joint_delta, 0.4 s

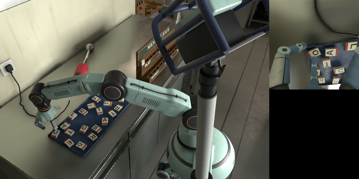R joints -12 55 44 -6 68 157, 678 132 53, 11 -4 -99, -80 -60 -6, 102, tips 0 -32 147, 98 57 127, -28 16 147. Torso joints 268. Base. Camera 24 723 971, 22 -72 -66, -96 -29 -1

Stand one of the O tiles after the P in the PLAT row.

R500503507500490501499t500500500i500500500m500500500
